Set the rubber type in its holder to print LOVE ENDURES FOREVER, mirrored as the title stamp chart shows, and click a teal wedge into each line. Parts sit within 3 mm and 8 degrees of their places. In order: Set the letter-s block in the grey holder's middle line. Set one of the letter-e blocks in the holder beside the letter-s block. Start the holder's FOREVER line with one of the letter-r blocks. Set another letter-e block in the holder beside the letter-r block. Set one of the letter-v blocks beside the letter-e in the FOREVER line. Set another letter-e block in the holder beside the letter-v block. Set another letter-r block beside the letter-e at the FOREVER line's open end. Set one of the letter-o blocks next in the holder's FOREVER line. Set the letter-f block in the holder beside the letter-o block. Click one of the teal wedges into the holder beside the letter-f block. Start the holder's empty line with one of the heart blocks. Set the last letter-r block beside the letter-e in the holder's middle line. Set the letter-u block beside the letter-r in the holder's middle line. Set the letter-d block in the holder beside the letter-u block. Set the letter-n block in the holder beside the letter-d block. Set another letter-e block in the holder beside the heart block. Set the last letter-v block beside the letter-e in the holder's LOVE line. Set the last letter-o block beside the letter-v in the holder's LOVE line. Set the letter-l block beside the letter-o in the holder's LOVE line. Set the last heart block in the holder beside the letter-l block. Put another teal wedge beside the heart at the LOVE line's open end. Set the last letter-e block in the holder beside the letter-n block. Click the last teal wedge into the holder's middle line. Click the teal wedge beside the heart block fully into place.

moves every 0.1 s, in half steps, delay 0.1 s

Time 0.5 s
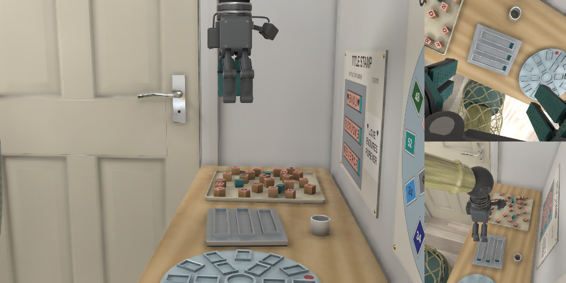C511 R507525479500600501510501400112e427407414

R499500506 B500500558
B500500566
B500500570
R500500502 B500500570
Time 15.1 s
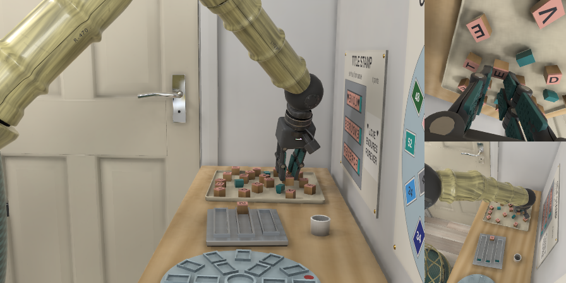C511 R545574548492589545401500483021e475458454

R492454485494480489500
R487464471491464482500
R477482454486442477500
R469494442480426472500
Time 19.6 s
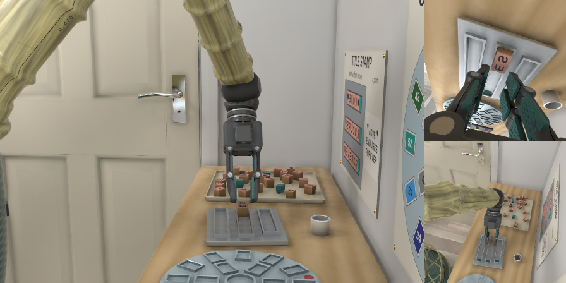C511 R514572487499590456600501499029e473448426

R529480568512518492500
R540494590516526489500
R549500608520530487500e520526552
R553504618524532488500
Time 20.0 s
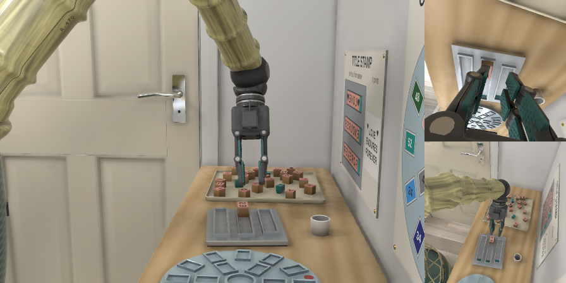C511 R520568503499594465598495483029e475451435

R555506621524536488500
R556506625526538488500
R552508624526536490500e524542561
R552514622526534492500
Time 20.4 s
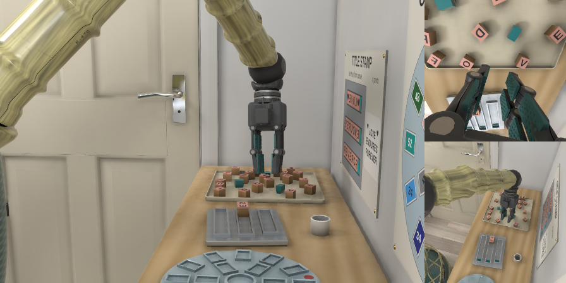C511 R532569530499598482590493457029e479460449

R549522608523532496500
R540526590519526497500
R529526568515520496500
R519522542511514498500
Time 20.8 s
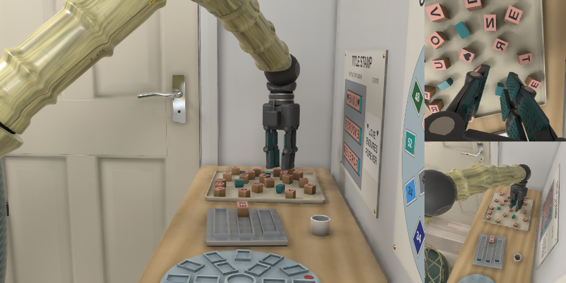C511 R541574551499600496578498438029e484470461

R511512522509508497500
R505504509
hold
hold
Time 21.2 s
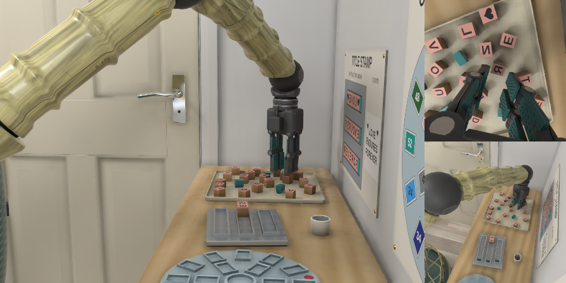C511 R543576556500600500575500434029e484471462

hold
R500510500
R500520500
R500528500
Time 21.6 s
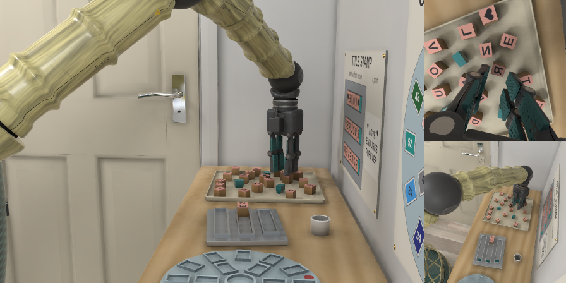C511 R543578556500600500575500434029e485472462

R498526500
R498518500
R500510500500500500490
R500504500
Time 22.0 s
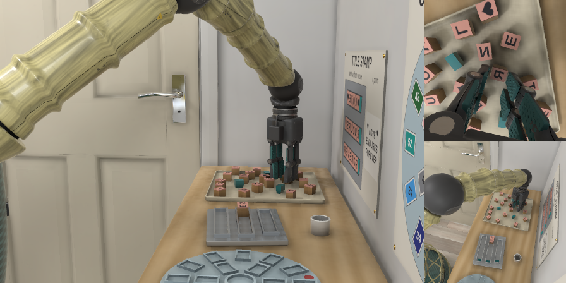C511 R543582556500600500575500434026e486473463

hold
R498500500500500500497
R498498500
R500488500500500500497
R500472500500500500497e497492491
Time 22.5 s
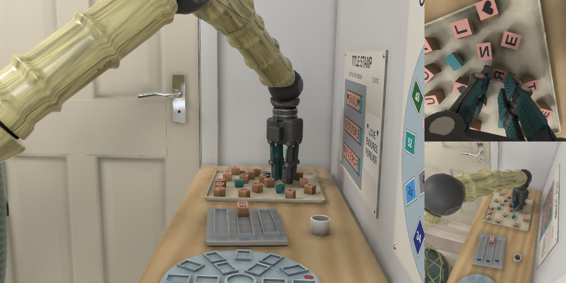C511 R543581556500600500575500434021e485473463

R498454500500502500497e494484487
R495446495500508500497e486476486
R487452480500524500497
R474464463500542500497
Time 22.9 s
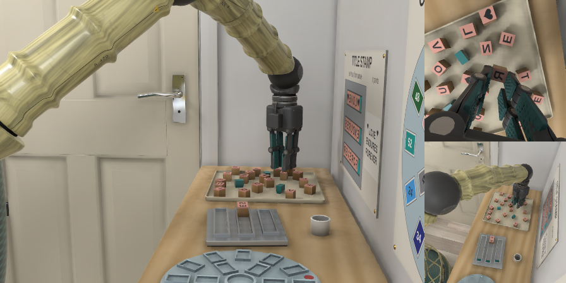C511 R542572554500600500569500428021e482468460

R459480444500564500500
R447492430500584500500
R440496421500594502500
R439496417498598502500e419432488
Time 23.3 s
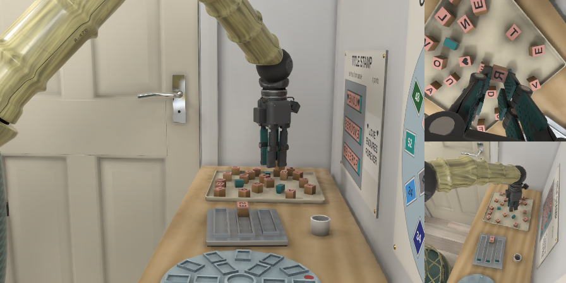C511 R532569540500600501519501402021e468453455

R439498415498600502500
R439500417500600502500
R439498417500600502500
R439498417498598502500
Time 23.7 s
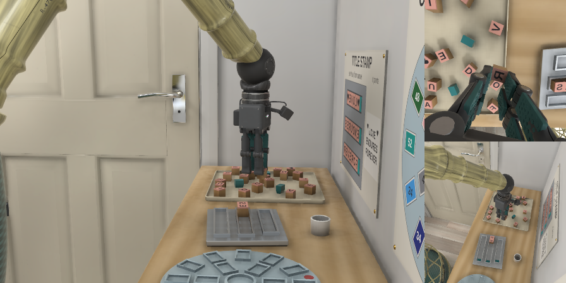C511 R519569521500600501447501415021e449440455

R437500416498598502500
R439504419498598502500e405470523
R445508426498590502500e419480525
R454512437498576502500e433488525
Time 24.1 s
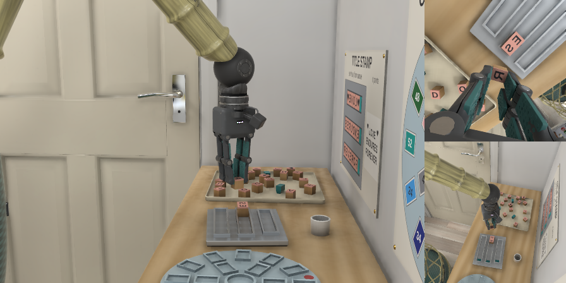C511 R506570504500600501404500471021e428433459

R467512456498554502500e454494519
R480508472498532500500e481496503
R492504487498514500497e497496493
R497502495500504502497e501500496
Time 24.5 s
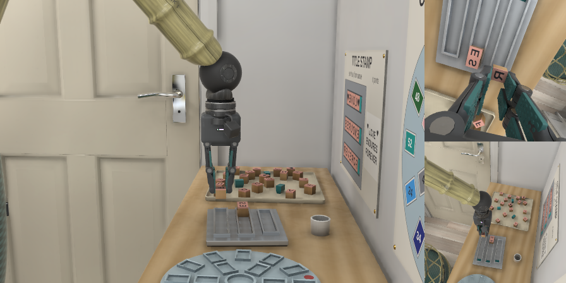C511 R502572497500600500400500500021e423432460

R500500502500500502497e500500500
R500498502498500500497e500500502
Re500498500
hold
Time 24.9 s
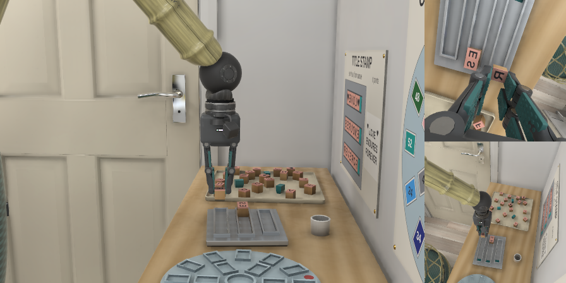C511 R501572497499600500400499500021e423432460

hold
R502514502504498501500
R504524503506498499500
R504528501
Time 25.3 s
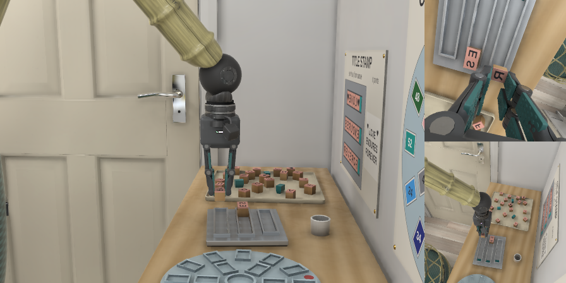C511 R502575497499600502400499499021e426432459

R500524502
R497520506
R499518506
R501514506500500500497
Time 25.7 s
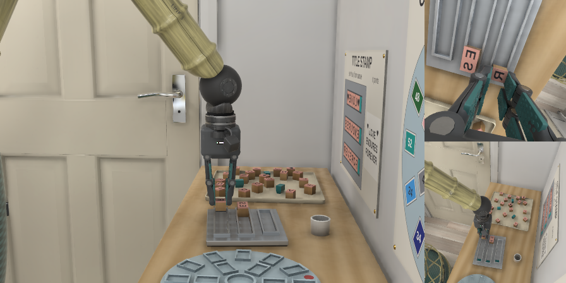C511 R502579498500600502400500499021e428434461

R499510508
hold
hold
R499502504
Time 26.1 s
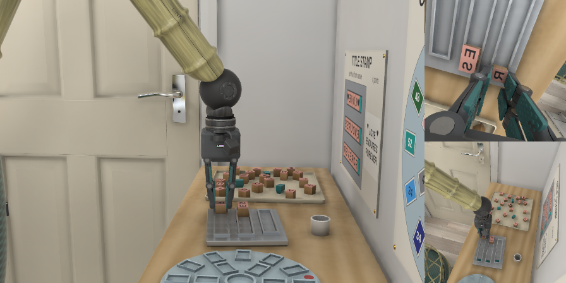C511 R502580498500600502400500499021e429434462

hold
hold
R499502506502500500509
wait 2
R500500498
R501494496
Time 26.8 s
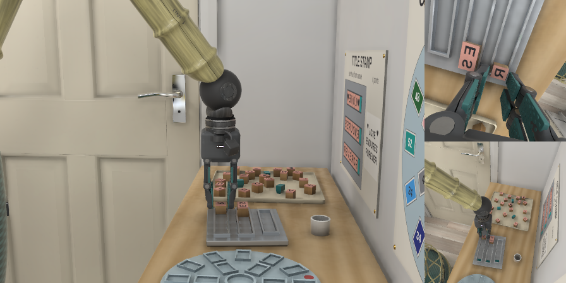C511 R502581499500600502400500499030e429434462

R500484498
R502472502500498500500
R505462505500492500500
R516462511500478500500
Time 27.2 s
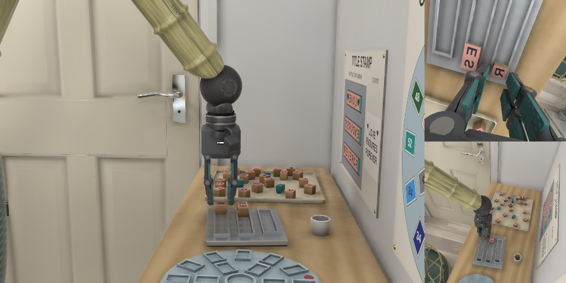C511 R502576499500600503400500498030e427433460

R531470519498460500500
R546482530498438500500
R560494539500420498500
R570498542500410498500
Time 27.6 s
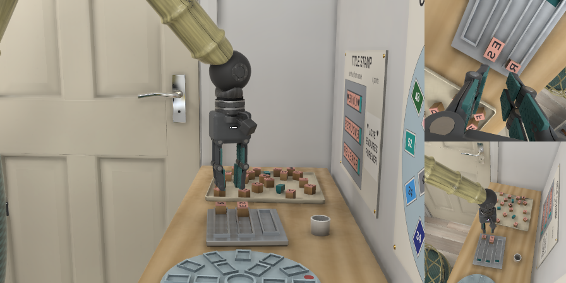C511 R510571504500600502407500463030e437434454

R574500545500404498500e604534459
R573502547500402498500e604540459
R573502547500402498500e604548463
R573502547500404498500e597554468
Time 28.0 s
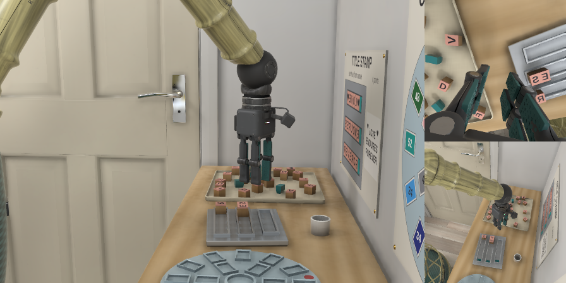C511 R525571514499600501455501411030e459442446

R573500547500402498500e594558473
R571504546500402498500e590564481
R571508546500404500500e587570488
R568516542498410500500e578572495
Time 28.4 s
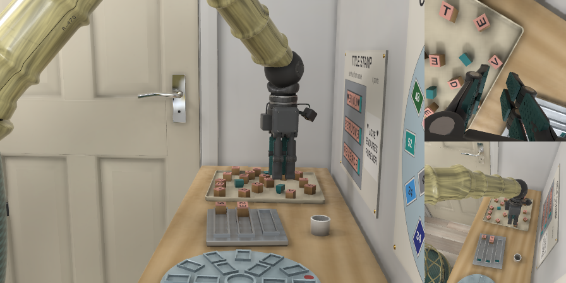C511 R541571524499600500527501404030e479456442

R559522536500422498500
R542520529500440498500
R527516519500460498500
R512510512500480498500
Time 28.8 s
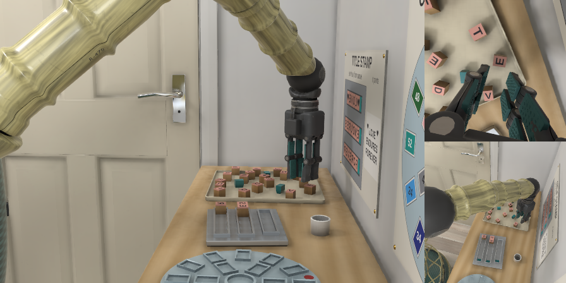C511 R553575531500600499571500430030e489468443

R503504505500492500500
hold
hold
hold
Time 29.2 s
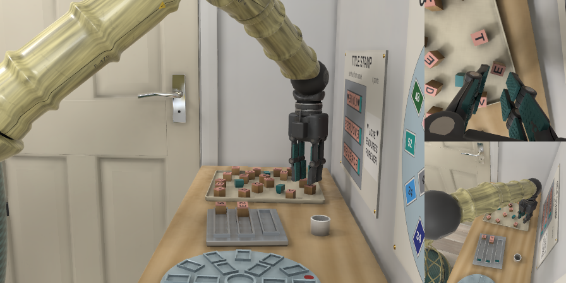C511 R554576532500600499575500434030e490469443

R500510502
R500520502
R500526502
R498524502
R498518500
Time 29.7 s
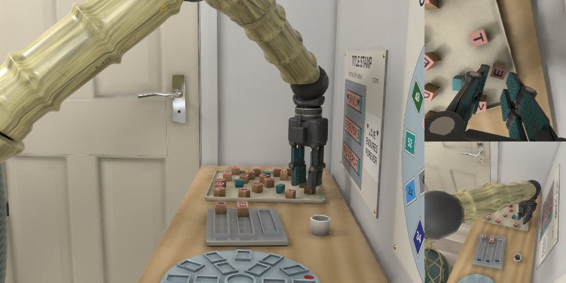C511 R554580532500600499575500434030e491471444

R500512500502500500489
R500504500
hold
R498498502500500500496
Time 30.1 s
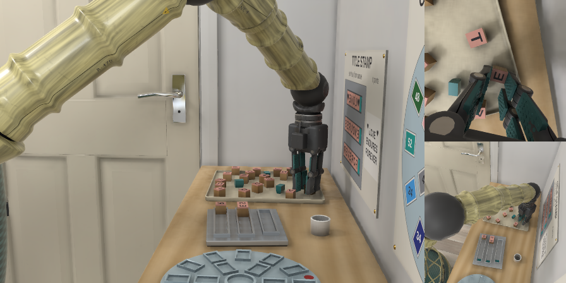C511 R554582532500600500575501434021e492471444

hold
R500500500
R500498500
R500486500
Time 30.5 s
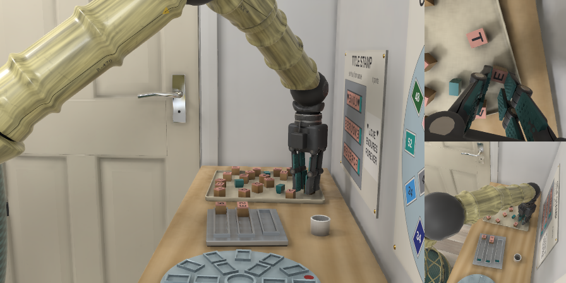C511 R554582532499600500575501434021e492471444

R500472500
R498456498e492484487
R493448495498498500500e489480482
R482452485500492500500
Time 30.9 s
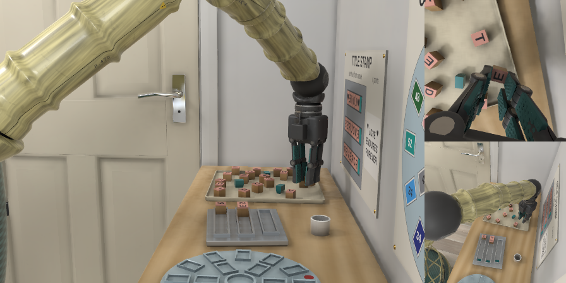C511 R553574532500600500576500435021e490468442

R468464470500486500500
R449480453500480500500
R431492438500474500500
R414498423500466502500e475460407
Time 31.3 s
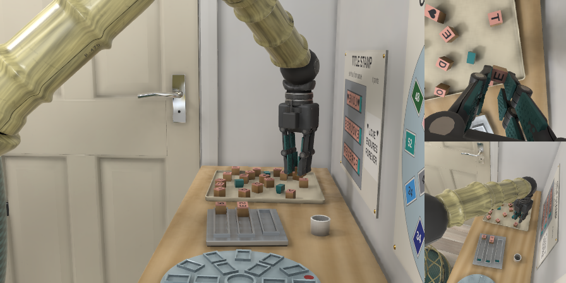C511 R543569522501600501584500446021e485460430

R403498411500462502500e473466394
R398500406500460502500e470468388
R398498408500460502500e468474389
R399502410500460502500e469480393
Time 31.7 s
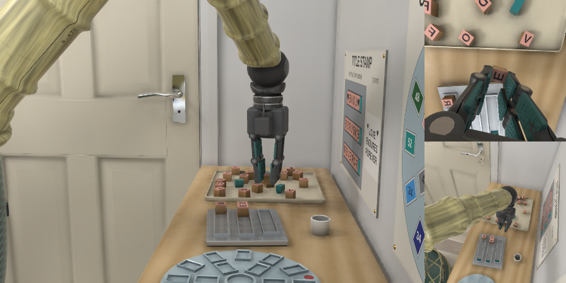C511 R522569503501600501596500473021e478452406

R407506415500462502500e472490402
R421510428498468502500e477496417
R439512443498476502500
R460510463498484502500
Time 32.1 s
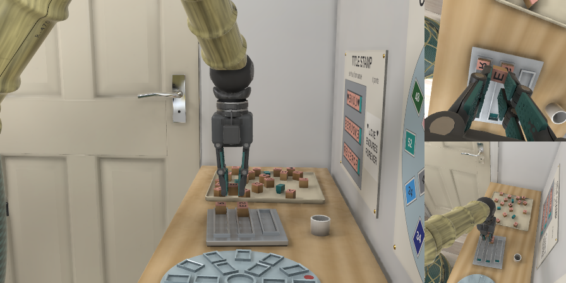C511 R505571487501600501600499496021e473451389

R476508476500490502500
R490504488
hold
R500500502
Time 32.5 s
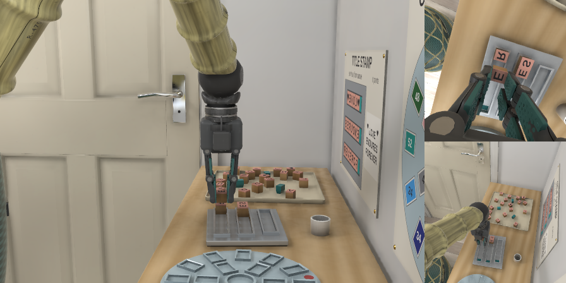C511 R502572483500600501600500500021e472451385

R499500504
hold
hold
R498510500498500500500
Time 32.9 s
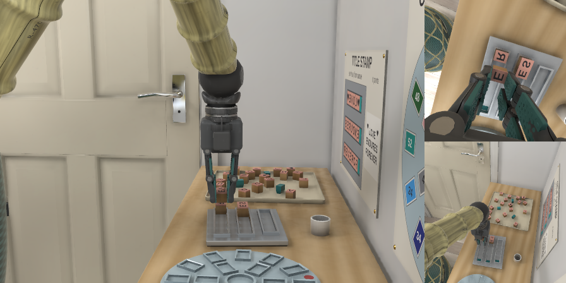C511 R502572484500600501600500500021e472451385

R498522502496500499500
R497526504
R499524504
R499520504
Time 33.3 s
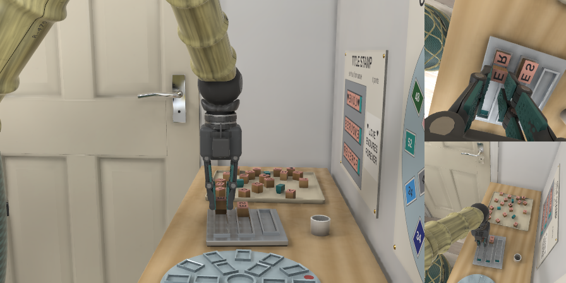C511 R502577484500600499600500500021e474451389

R499518508
R499514508
R499510504
hold
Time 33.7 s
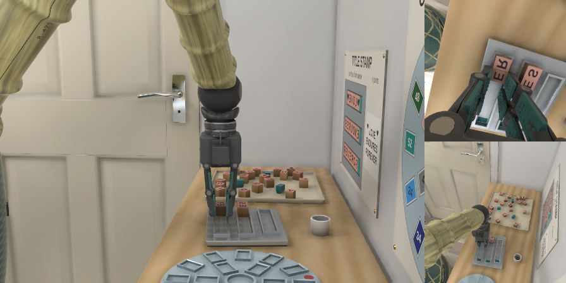C511 R502580485500600499600500500021e475452392

hold
hold
R500500502500500500514
R500500502500500500509
hold
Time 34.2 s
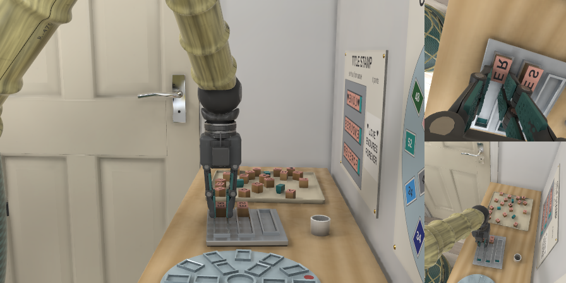C511 R502581485500600499600500500025e475452393

hold
R500498498
R500488500
R500478500500498500500
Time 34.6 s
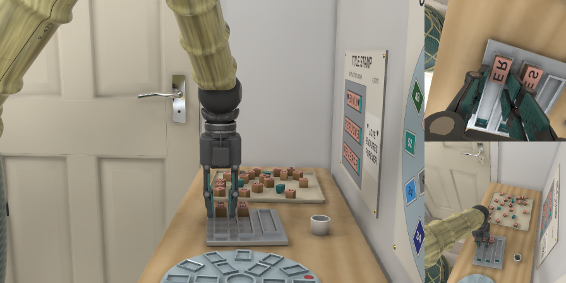C511 R502580485500600499600500500030e475452392

R505466505500494500500e497502483
R516460513500490500500e502506486
R537464531500476500500e520518501
R561474549500458502500e544534517
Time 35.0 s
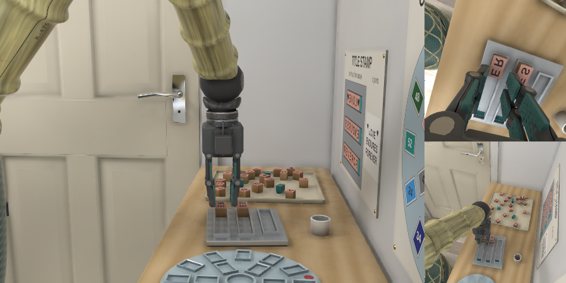C511 R504573487500600500600500507030e476453390

R586488569500440502500e565552537
R605498585500426500500e578566554
R613508590500422498500e580574564
R613514588500422498500e574576569
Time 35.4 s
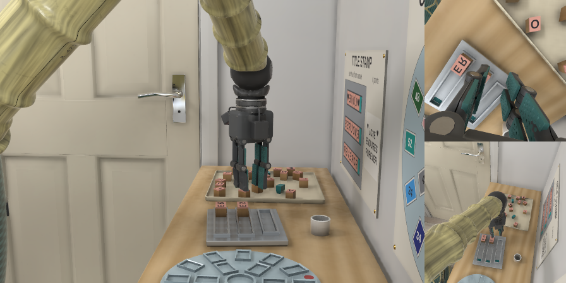C511 R523570503499600499586501551030e491466400

R604520580502428500500e563574569
R587524573502436500500e550568565
R562522553502454498500e534550548
R537516533501472496500e519530530
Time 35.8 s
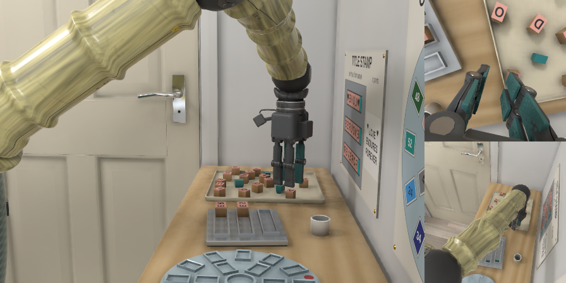C511 R544574519498600499551501586030e502480414

R518506515
hold
hold
hold
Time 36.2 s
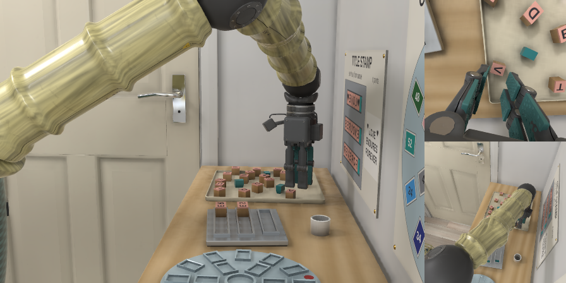C511 R547576522500600500544501590030e503482416

R498508502500498500500
R496520501
R496526499500498500500
R498524500
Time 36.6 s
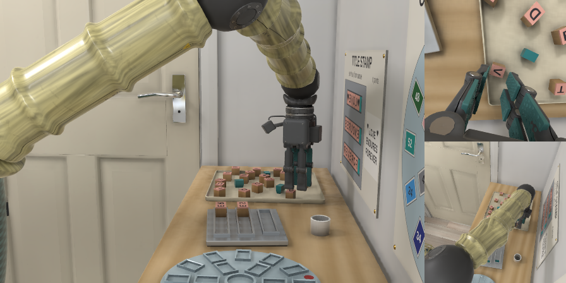C511 R547579522500600500543501590030e504483416

R500518500
R500512500502500500489
hold
R500500500500500500500
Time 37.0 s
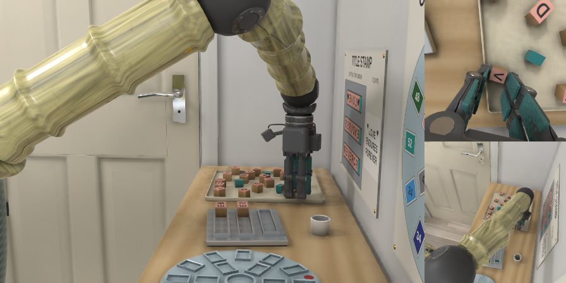C511 R547582522500600500542500591024e505484416

R500498502500500500496
hold
R498486500
R498472500
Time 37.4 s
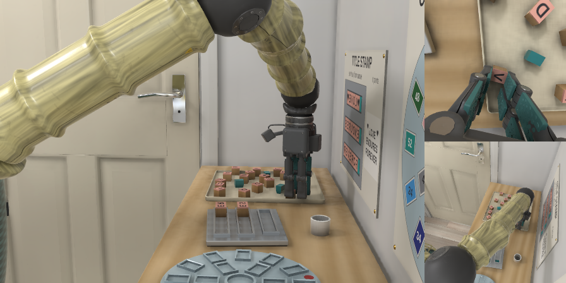C511 R547582522500600500542500591021e504484416

R498454500498502500500
R495446495498504500500
R479450482500514500500e482472473
R461464465500526500500e479468458
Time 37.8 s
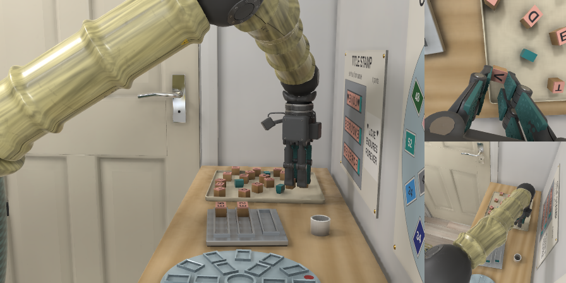C511 R546572521500600500545500589021e501479413

R441480443500542500500e467456442
R421492428500556500500e457448432
R409498416500564500500
R400498406500570502500
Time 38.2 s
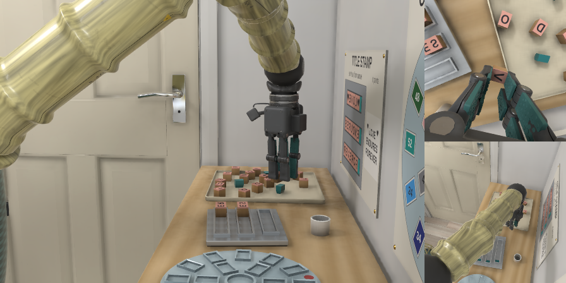C511 R532569508501600500572499569021e492468399

R398502404500572502500
R400504408500572502500e430446432
R412508420497562504500e439458443
R428512433497550504500e448466459
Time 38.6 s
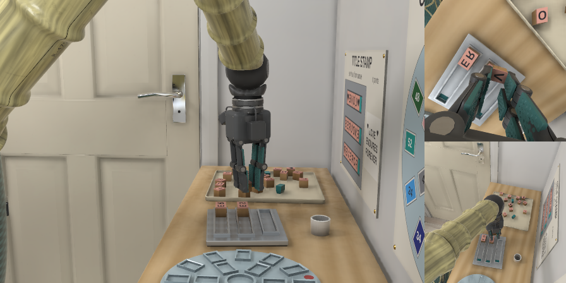C511 R511570488501600501597499524021e477456384

R451512453498534502500
R470508473500522502500
R488504488
hold
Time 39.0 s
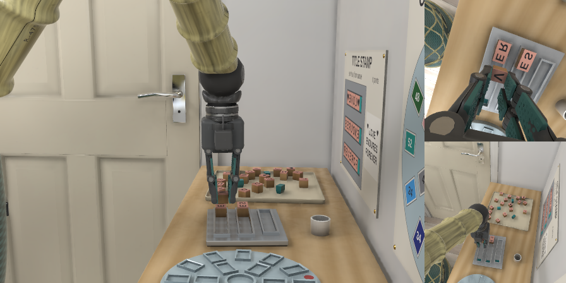C511 R502572479500600500600500501021e472452380

R500500502498500500500
hold
hold
R500512500
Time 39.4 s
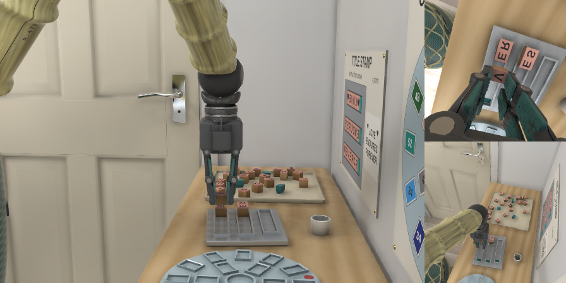C511 R502572479500600500600500501021e471452381

R500524500
R499528504
R497524504
R499520506
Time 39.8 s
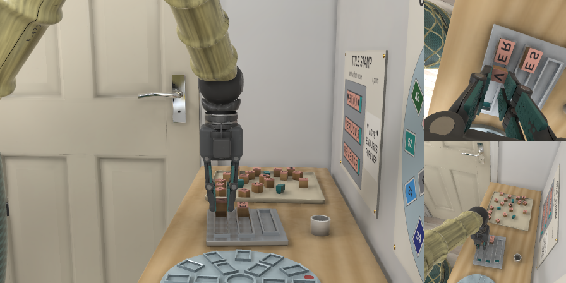C511 R502577480500600499600500501021e473453384

R499518508
R501514506
R499510504
hold
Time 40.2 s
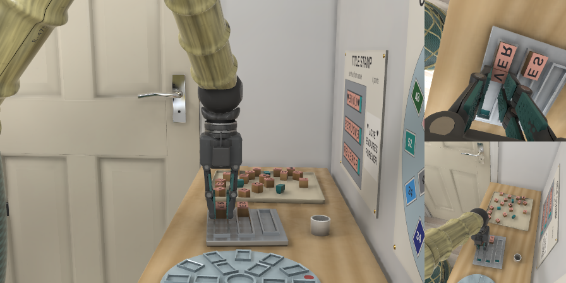C511 R502580481500600499600500501021e475453387

hold
hold
R500500500500500500514
R500500500500500500509
hold
